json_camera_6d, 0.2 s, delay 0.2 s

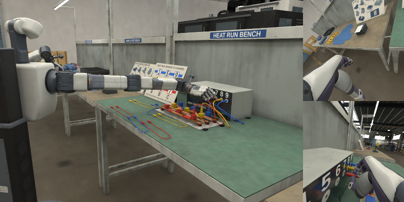R 366 -6 1410, 71 69 13, 43 -28 -86, 0, tips 18 35 106, 18 57 108, 6 44 64, -10 43 57, -21 41 52. L -680 -161 1733, 0 97 23, -16 23 -96, 96, tips 15 12 123, 21 -106 124, 4 -106 125, -13 -107 122, -28 -104 102. Base. Camera 1252, 0 -97 -23
{"right": {"position": [0.366, -0.006, 1.410], "rotation": [0.561, -0.665, 0.493, 0.426, -0.279, -0.861], "gripper": 0.000, "thumb": [0.018, 0.035, 0.106], "index": [0.018, 0.057, 0.108], "middle": [0.006, 0.044, 0.064], "ring": [-0.010, 0.043, 0.057], "little": [-0.021, 0.041, 0.052]}, "left": {"position": [-0.680, -0.161, 1.733], "rotation": [0.987, 0.038, -0.158, -0.163, 0.231, -0.959], "gripper": 0.096, "thumb": [0.015, 0.012, 0.123], "index": [0.021, -0.106, 0.124], "middle": [0.004, -0.106, 0.125], "ring": [-0.013, -0.107, 0.122], "little": [-0.028, -0.104, 0.102]}, "base": [0.000, 0.000, 0.000]}

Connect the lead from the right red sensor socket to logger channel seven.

{"right": {"position": [0.368, -0.007, 1.412], "rotation": [0.531, -0.695, 0.485, 0.423, -0.279, -0.862], "gripper": 0.000, "thumb": [0.018, 0.044, 0.102], "index": [0.020, 0.049, 0.103], "middle": [0.006, 0.044, 0.065], "ring": [-0.010, 0.043, 0.058], "little": [-0.021, 0.041, 0.052]}, "left": {"position": [-0.680, -0.161, 1.733], "rotation": [0.987, 0.038, -0.158, -0.163, 0.231, -0.959], "gripper": 0.096, "thumb": [0.015, 0.012, 0.123], "index": [0.021, -0.106, 0.124], "middle": [0.004, -0.106, 0.125], "ring": [-0.013, -0.107, 0.122], "little": [-0.028, -0.104, 0.102]}, "base": [0.000, 0.000, 0.000]}
